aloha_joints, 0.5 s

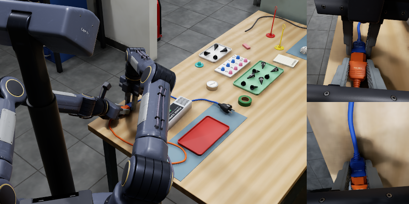R joints 10 71 15 37 -27 80 57, 650 -231 15, -12 16 -98, -81 -58 1, 26. L joints -11 78 23 70 44 -3 83, 627 -199 17, 47 -66 -58, -82 -58 -1, 30. Torso joints 492. Camera -603 -101 1042, 77 -14 -63, -19 -98 -1
[-0.188, 1.365, 0.404, 1.229, 0.774, -0.061, 1.449, 0.28, 0.183, 1.245, 0.270, 0.647, -0.465, 1.389, 1.002, 0.24, 0.492]

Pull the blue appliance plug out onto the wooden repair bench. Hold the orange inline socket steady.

[-0.182, 1.357, 0.404, 1.247, 0.772, -0.064, 1.448, 0.00, 0.187, 1.276, 0.262, 0.563, -0.474, 1.419, 0.970, 0.00, 0.492]
